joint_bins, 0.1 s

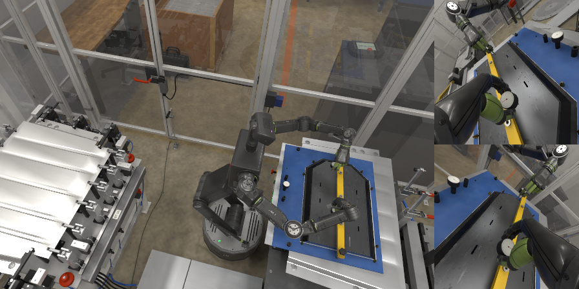R joints 83 32 -60 66 106 -92 -55, 553 -154 339, -2 0 -100, -1 100 0, 34, tips 15 18 124, 24 65 125, 5 67 125, -10 42 56, -22 42 51. L joints 83 33 -59 65 105 -94 -56, 553 164 340, -2 0 -100, 2 100 0, 34, tips 15 -22 124, 24 -72 126, 6 -70 125, -10 -42 56, -22 -41 51. Torso joints 421. Base. Camera 58 -1062 1865, -13 61 -78, 97 25 3

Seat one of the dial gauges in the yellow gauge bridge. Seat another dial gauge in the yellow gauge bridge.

133 116 127 98 125 123 111 51 128 128 128 128 128 128 128 128 128 128 128 128 128 128 128 134 117 127 99 124 124 111 52 128 128 128 128 128 128 128 128 128 128 128 128 128 128 128 128 128 128 128
